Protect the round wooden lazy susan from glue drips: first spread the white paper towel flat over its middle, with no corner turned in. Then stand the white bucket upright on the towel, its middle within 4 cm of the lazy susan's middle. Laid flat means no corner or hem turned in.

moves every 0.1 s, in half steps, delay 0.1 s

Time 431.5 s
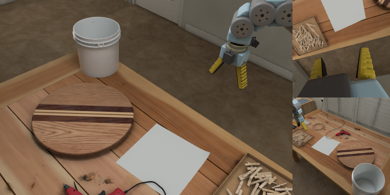C542 R578663451500600500431500573092e631606431

hold
B500499501
B500496503
B500493505
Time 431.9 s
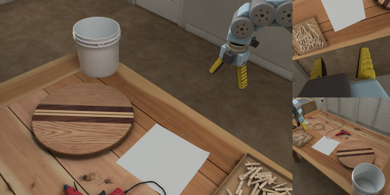C542 R578663451500600500431500573092e630606431

B500489508
B500485512
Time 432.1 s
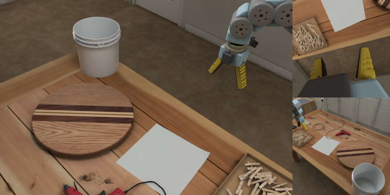C542 R577663451500600500431500572092e629606432

B500480515
B499477517
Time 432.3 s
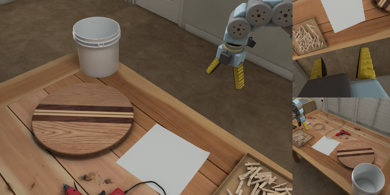C542 R574663450500600500429500571092e626606432

B499474519
B499470522
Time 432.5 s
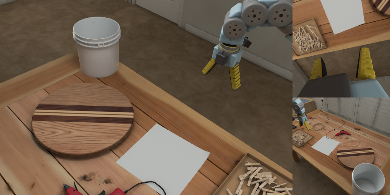C542 R570663449500600500427500569092e622606433

B498466525
B497462527
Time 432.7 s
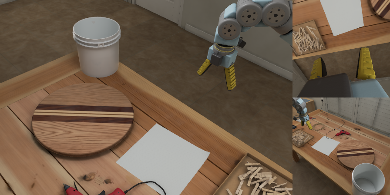C542 R565663448500600500425500566092e618606434

B496459529
B494455531
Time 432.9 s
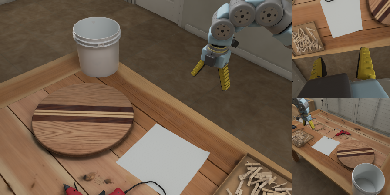C542 R559663448500600500422500563092e612606436

B493452533
B492449535
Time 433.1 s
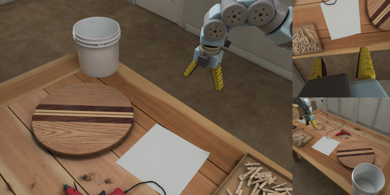C542 R552663447500600500419500559092e606606438

B489446537
B487443539
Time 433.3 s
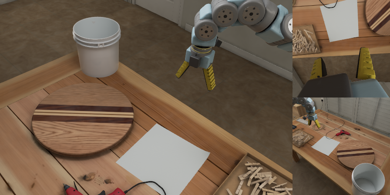C542 R545663446500600500416500554092e599606440

B485441541
B482439542
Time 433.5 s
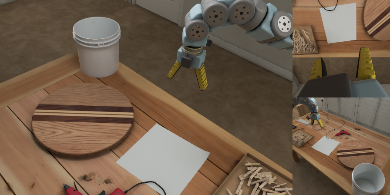C542 R537663446500600500413500549092e592606443

B479437543
B477435544
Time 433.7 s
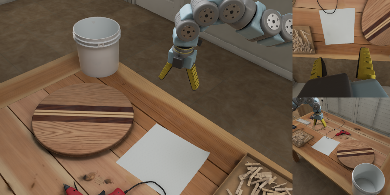C542 R530663445500600500410500543092e584606447

B474435545
B471435546
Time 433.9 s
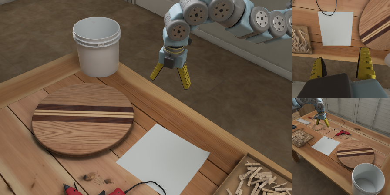C542 R523663446500600500407500537092e577606451

B469434547
B466435547
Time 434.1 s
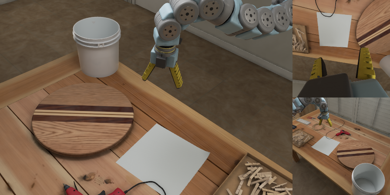C542 R516663446500600500405500530092e569606456

B462436547
B460437547
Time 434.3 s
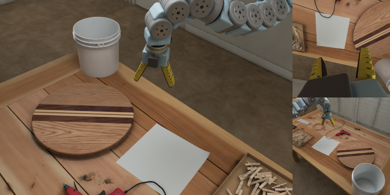C542 R510663447500600500403500523092e563606461

B459438547
B457440547
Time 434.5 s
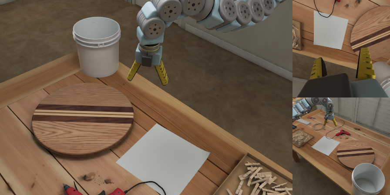C542 R504663448500600500401500516092e556606466

B455443546
B454446545
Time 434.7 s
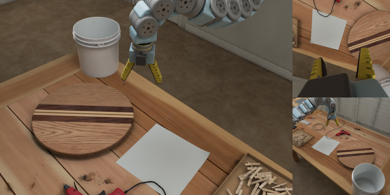C542 R500663450500600500400500509092e550606472

B453449545
B453452544
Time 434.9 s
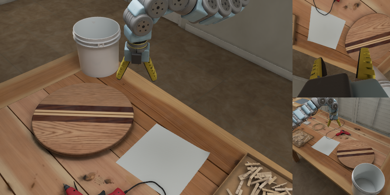C542 R496663452500600500400500502092e545606477

B453455543
B453458542
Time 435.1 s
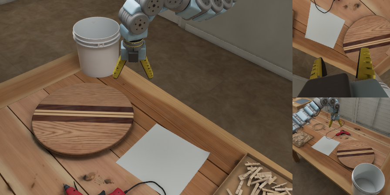C542 R493663454500600500400500495092e541606483

B454461540
B455465538
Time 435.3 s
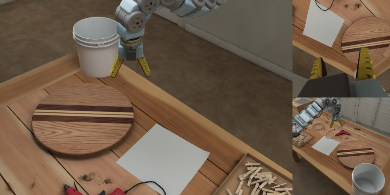C542 R491663457500600500401500489092e537606488

B456469537
B458471535
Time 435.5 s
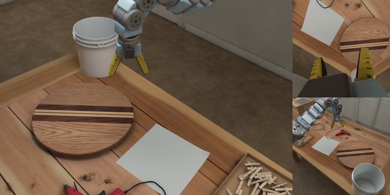C542 R490663460500600500401500483092e534606494

B461474533
B463477531
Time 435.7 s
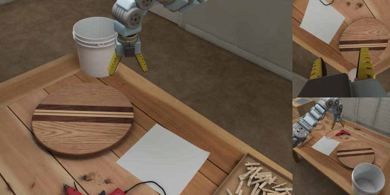C542 R489663462500600500402500478092e532606498

B466480529
B468483526
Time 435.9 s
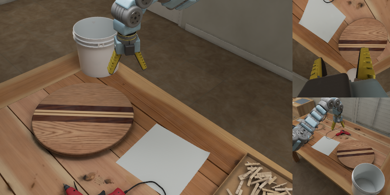C542 R489663464500600500404500473092e530606502

B471485524
B474487522
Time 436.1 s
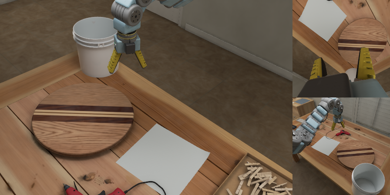C542 R489663466500600500405500470092e529606506

B477489519
B480491516
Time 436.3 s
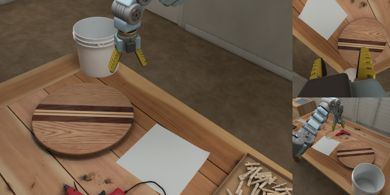C542 R490663468500600500406500467092e528606509

B484493513
B487495511
